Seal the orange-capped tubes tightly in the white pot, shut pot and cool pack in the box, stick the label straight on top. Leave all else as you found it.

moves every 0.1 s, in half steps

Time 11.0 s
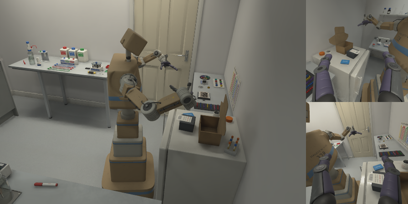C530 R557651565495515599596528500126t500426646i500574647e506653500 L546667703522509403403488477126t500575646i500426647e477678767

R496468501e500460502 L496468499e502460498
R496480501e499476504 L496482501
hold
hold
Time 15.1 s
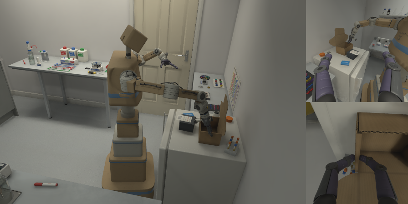C530 R613723542541591491520500598007t500488646i500512647e535639533 L546664703522509403403488477126t500575646i500426647e477673766

R498500498t500502499i500496498
Rt500506497i500491496
Rt500510496i500488494
Rt500509496i500489495
Ri500489495
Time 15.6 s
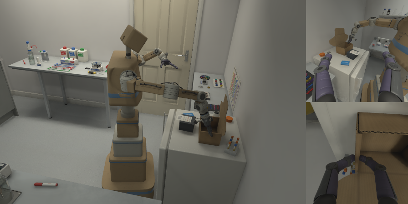C530 R613723542541591492520500598005t500489646i500511646e535640533 L546664703522509403403488477126t500575646i500426647e477673766

R493498493
R489498484t500508497
R482498469
R476498455
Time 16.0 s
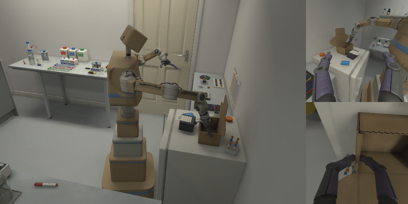C530 R612723540541591492520500598005t500490645i500511646e534639530 L546664703522509403403488477126t500575646i500426647e477673766

R470498444e479490459 Le502498500
R469498440
R469498440
R469498438
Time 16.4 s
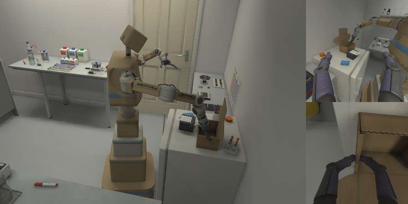C530 R607723530541591492520500598005t500490645i500511646e528638521 L546664703522509403403488477126t500575646i500426647e477673766

R470498444
R473498452
R477498461
R485498472
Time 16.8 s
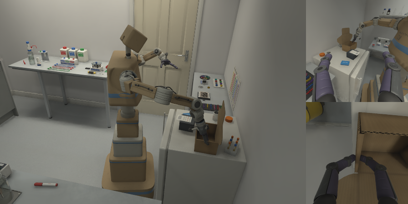C530 R601723519541591492520500598005t500490645i500511646e523637514 L546664703522509403403488477126t500575646i500426647e477673766

R491498485
hold
hold
hold
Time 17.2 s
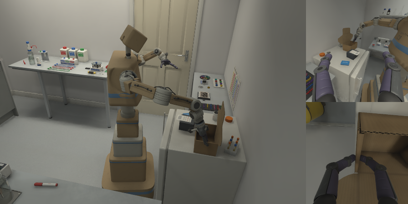C530 R600723517541591492520500598005t500490645i500511646e522637513 L546664703522509403403488477126t500575646i500426647e477673766

Rt500504498i500493497 L497502509504494499500
Rt500501500i500499500 L500508522512488498500e474480515
Rt500498500i500502500 L500518545522478496500e455472520
R498494500t500496500i500504500 L503528562529470493500
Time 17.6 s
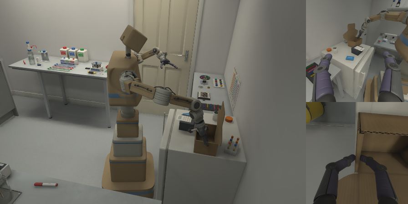C530 R600723517541591492520500598008t500488646i500513646e521637513 L547668710533519407406493465126t500575646i500426647e471670769

R496484501t500490500i500509500 L503536577535462492500
R492468501t500489500i500510500 L506540582539458493500
R488444500500496498500t500493500i500507500 L505542588542456495500e449500501
R488422500499490496500t500497500 L505542588544456494500e453498500
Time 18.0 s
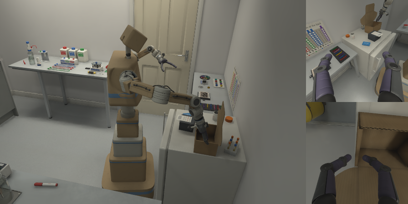C530 R599717517542590492519500598027t500478646i500522646e520634511 L550676725555536425418508443126t500575646i500426647e460670770

R490406500501482494500 L507542586544458496500e459500497
R494398499501476492500 L509542584544458496500e463496498
R496404499499474492500 L508540580542462499500e469498497
R496416499499476492500 L507536572538464499500e479504496
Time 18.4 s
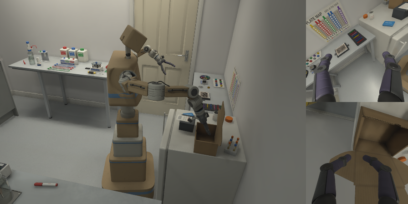C530 R598698517547588498504500600029t500477646i500523646e513627506 L552685743573553457437529428126t500575646i500426647e452670769

R498438498499482494500 L505526554530472499500e489506496
R498462498499490496500 L504516532520482499500
R500480498 L503506516
R498490500500498500500
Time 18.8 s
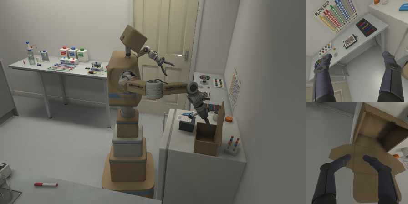C530 R598689517550586502495500600029t500477646i500523646e510624505 L554689752579557476447541426126t500575646i500426647e450671768

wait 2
R498498498
hold
L496496499
hold
L496496499
L496496499
hold
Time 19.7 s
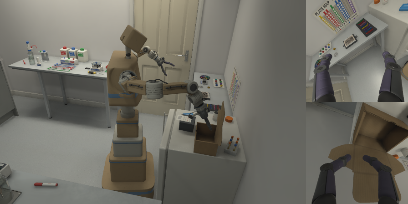C530 R598689517550587502494501600029t500477646i500523646e510624505 L553689752579557476447541425126t500575646i500426647e450671768

hold
B500500499
B499500495
B499501488
B498501482
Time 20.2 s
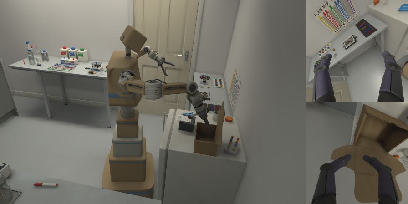C530 R596689515550587502496501600029t500477646i500523646e508624505 L555689751578557475446541426126t500575646i500426647e452671769

B498501476
B497502470
B497502463
B496502456
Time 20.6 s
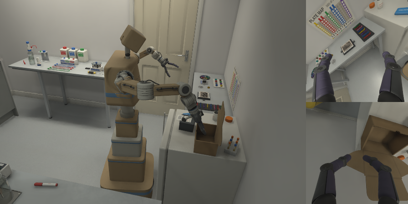C530 R587689507550587498503500600029t500477646i500523646e496624502 L562689745576557470441541430126t500575646i500426647e462671769

B495503451
B494503446
B494503440
B494504435
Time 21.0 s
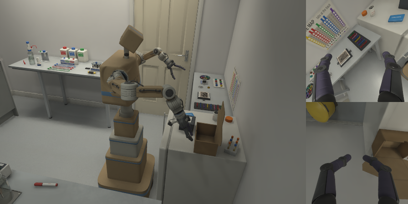C530 R562689488549587490519501598029t500477646i500523646e474624498 L576689727570557457431541441126t500575646i500426647e480671768

B494504432
B493504427
B493504423
B493505420
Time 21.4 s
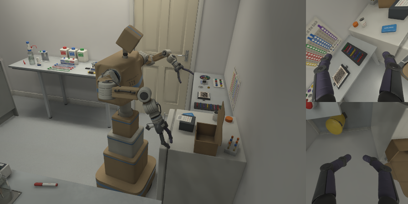C530 R529689472546587480539500592029t500477646i500523646e444624500 L591689703560557444420541456126t500575646i500426647e505671763

B492505416
B492505416
B492506412
B492506410
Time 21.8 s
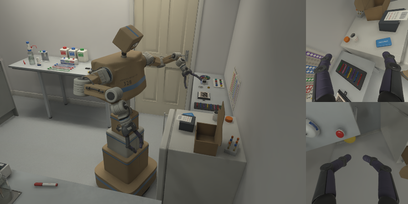C530 R485689462540587470560500580029t500477646i500523646e410624509 L601689671545557431412541476126t500575646i500426647e532671750

B491505409
B491505410
B491505409
B492506408
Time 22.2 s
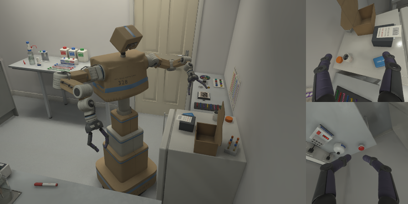C530 R438689463531587461578500563029t500477646i500523646e377624528 L603689636526557422409541500126t500575646i500426647e556671730

B492506408
B492506409
B492505413
B492505414
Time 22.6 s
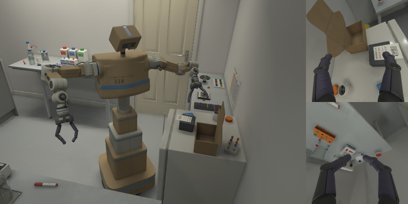C530 R397689474521587455590500543029t500477646i500523646e350624555 L597689606508557418411541520126t500575646i500426647e575671704

B492505417
B492505419
B493504425
B493504426
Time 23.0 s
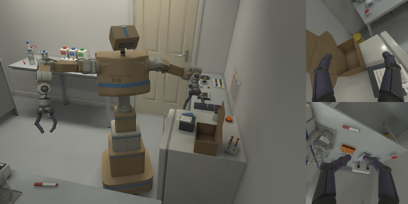C530 R355689498509587451598500519029t500477646i500523646e332624583 L582689573487557419419541542126t500575646i500426647e585671678

B493504430
B494504436
B495503440
B495503446
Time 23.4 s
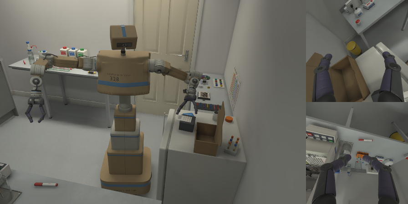C530 R332689518501587450600500502029t500477646i500523646e322624610 L568689555473557422427541555126t500575646i500426647e589671655

B495503451
B495503456
B496502461
B497502468
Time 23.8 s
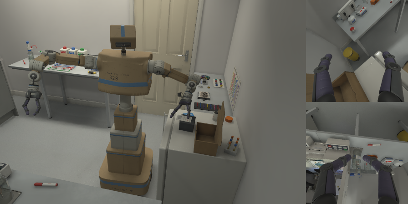C530 R314689540493587450599500487029t500477646i500523646e319624629 L554689540462557427437541565126t500575646i500426647e589671639

B498501474
B498501481
B499501487
B500501494
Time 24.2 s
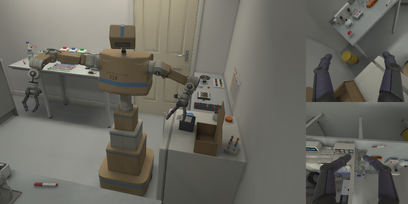C530 R308689549490587451598500481029t500477646i500523646e318624637 L547689535458557430441541569126t500575646i500426647e588671632

B500506498
B500520500
B500535500
B500544499
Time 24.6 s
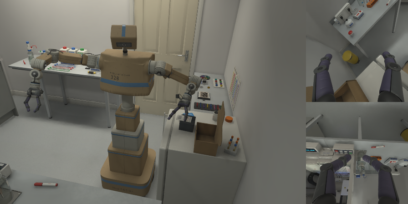C530 R313690548490587451598500481029t500477646i500523646e325624636 L552689534458557430441542569126t500575646i500426647e595671630

B500542499
B500530500
hold
hold
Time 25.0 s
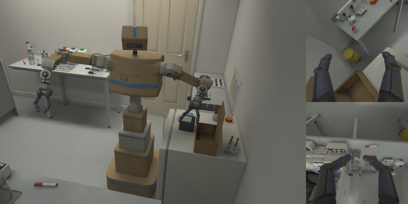C530 R329688545489587451598501481029t500477646i500523646e337624634 L567690530457557430441540570126t500575646i500426647e607671627

hold
hold
hold
hold
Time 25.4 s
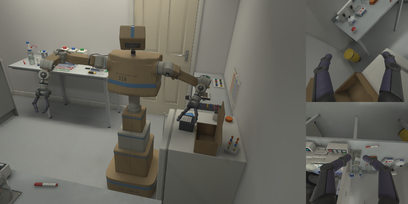C530 R326689546490587451598500481029t500477646i500523646e337624634 L565689531457557430441541569126t500575646i500426647e607671627

hold
hold
L508496513500496500500t500498500i500503500
L521498525500490500500t500488500i500512500
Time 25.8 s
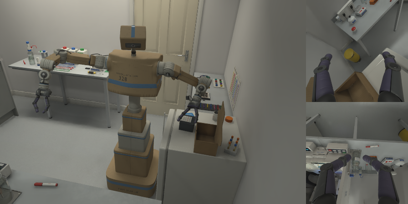C530 R327689546490587451598500481029t500477646i500523646e337624634 L566689531458557430440541569126t500574646i500427647e607671628

L541502546500482502500t500488500i500512500e495514554
L555502561498474502500t500490500i500511500e494508580
L568502573500470502500t500493500i500511500e488504595
L575500580500466500500t500494500i500511500e479506599
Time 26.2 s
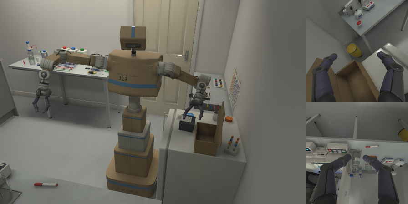C530 R327689546490587451598500481029t500477646i500523646e337624634 L577690542469556423429540558101t500560647i500442647e605674643

L577500580500466500500t500495500i500511500e470512593
L579502582500466500500t500494500i500511500e462520584
L578504584499468496500t500493500i500511500e455520579
L573506583498472488500t500492500i500511500e452518573
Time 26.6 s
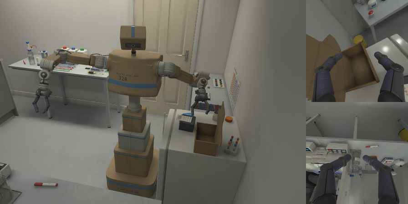C530 R327689546490587451598500481029t500477646i500523646e337624634 L594691558488556418418541540080t500552647i500456647e598678661

L572508585499478482500t500492500i500512500
L570510587498482476500t500492500i500512500
L570510587499484472500t500492500i500512500
L568510586499484472500t500493500i500506500
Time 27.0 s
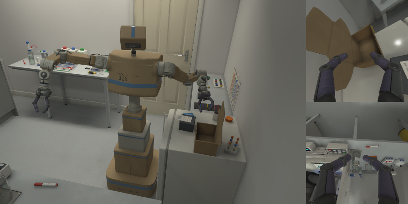C530 R327689546490587451598500481029t500477646i500523646e337624634 L607693573506555417420552529059t500543647i500468647e586681675

L570510585499484472500t500489500i500506500
L570510585499484472500t500488500
L571510579500484476500t500498499i500503499
L573510570501484482500t500491497i500515495
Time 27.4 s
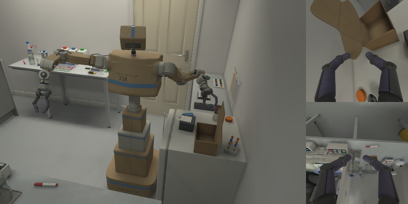C530 R327689546490587451598500481029t500477646i500523646e337624634 L624695592527551418430569519039t500530646i500475647e573684683

L584512548502482498500t500495500i500500499
L592512525503482516500t500489498i500512497
L602514500504480534500t500499501i500493502
L602514482504480544500
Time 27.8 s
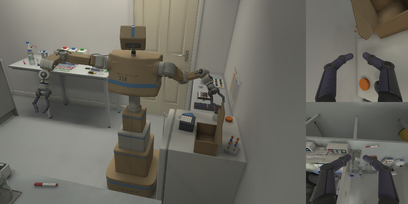C530 R327689546490587451598500481029t500477646i500523646e337624634 L642698599533555423423563512022t500522645i500483644e580680682

L598514469502480548500t500503501
L582514459502484544500
L548518441502490536500
L519522424503496528500
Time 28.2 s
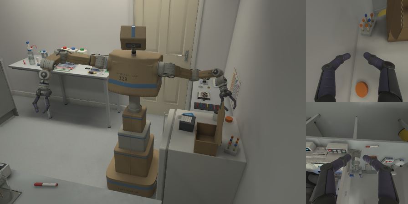C530 R327689546490587451598501481029t500477646i500523646e337624634 L658702590522564427407536504033t500525646i500475646e599668668

L492524408500500522500
L476524401499504518500
L468526398497506517500
L468526396497506517500
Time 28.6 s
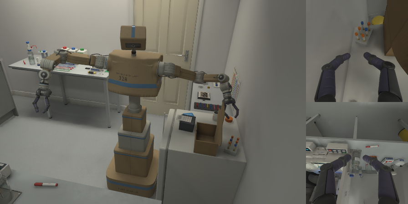C530 R327689546490587451598501481029t500477646i500523646e337624634 L654708570510567426403522507033t500525646i500475646e605668654

L470526400497506517500
L468526398499508516500
L468526400497508517500
L468524400497506515500
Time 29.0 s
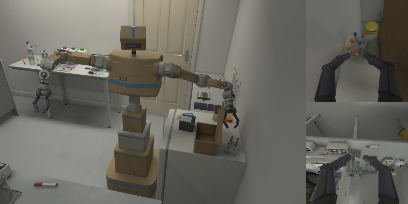C530 R327689546490587451598501481029t500477646i500523646e337624634 L649713551500566425401512511033t500525646i500475646e609667637

L469524404497506515500
L471522416498506514500
L481514438498504511500
L490504465
